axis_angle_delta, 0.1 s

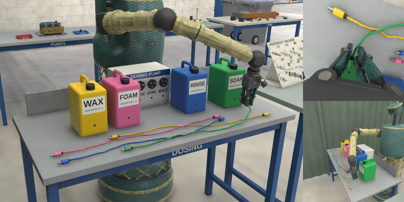R 801 216 66, -13 0 -99, -7 -100 1, 16. Base. Camera 2029 -1114 719, -80 49 -35, 52 85 1

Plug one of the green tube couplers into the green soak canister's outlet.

position: -0.4 0.0 -0.2; rotation: 0.00 0.01 1.00 1.5; gripper: 0.0
base: 0.0 0.0 0.0
